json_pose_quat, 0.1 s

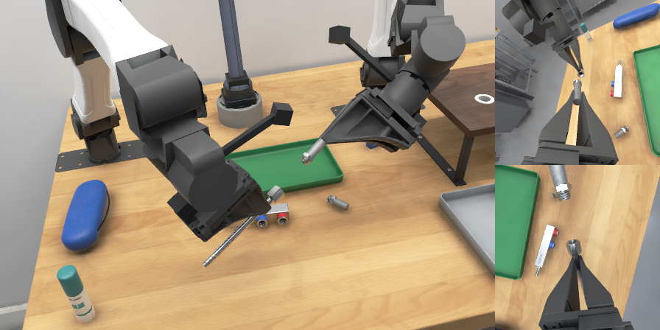R 422 -38 113, -9 39 -91, 92 39 8, 8. L 373 72 176, 40 -80 -45, -76 -2 -65, 12. Camera 910 -123 565, -79 11 -61, 19 98 -7
{"right": {"position": [0.422, -0.038, 0.113], "rotation": [0.149, -0.532, -0.821, -0.143], "gripper": 0.008}, "left": {"position": [0.373, 0.072, 0.176], "rotation": [0.075, 0.490, -0.697, 0.518], "gripper": 0.012}}

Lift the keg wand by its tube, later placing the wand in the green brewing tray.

{"right": {"position": [0.421, -0.039, 0.114], "rotation": [0.154, -0.532, -0.819, -0.146], "gripper": 0.004}, "left": {"position": [0.378, 0.059, 0.166], "rotation": [0.078, 0.492, -0.698, 0.515], "gripper": 0.007}}
